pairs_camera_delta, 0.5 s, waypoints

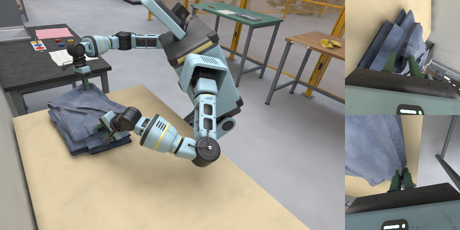R -480 -154 1282, 11 90 43, -71 -23 67, 9. L -311 70 987, -73 27 63, -51 -82 -25, 35. Base. Camera 750, 6 -81 -59

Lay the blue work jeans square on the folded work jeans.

R: position x=-1 y=-2 z=+1 rotation rx=+0.2 ry=-0.1 rz=+0.1 grip=-3 | L: position x=+22 y=-26 z=-36 rotation rx=-3.8 ry=+10.5 rz=+1.3 | base forward=+0 left=+0 turn_left=+0.0
